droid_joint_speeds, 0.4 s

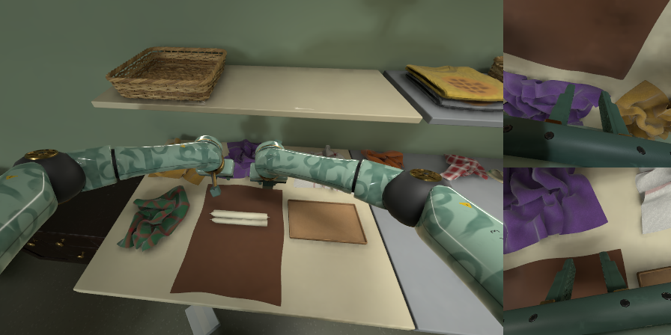R joints 76 5 -95 67 73 -79 93, 583 -3 877, 42 0 -91, 1 -100 0, 37. L joints 76 30 -94 83 71 -72 85, 591 160 879, 43 -1 -90, 0 100 -1, 36. Torso joints 369. Base. Head 6 46. Camera 136 8 1406, 69 7 -72, 10 -100 0

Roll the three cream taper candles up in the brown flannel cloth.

[-0.07, -0.07, -0.09, -0.17, -0.08, 0.18, -0.06, 0.66, -0.05, -0.05, -0.08, -0.12, -0.09, 0.16, -0.03, 0.67, -0.001, 0.000, 0.000, 0.000, 0.00, 0.00]
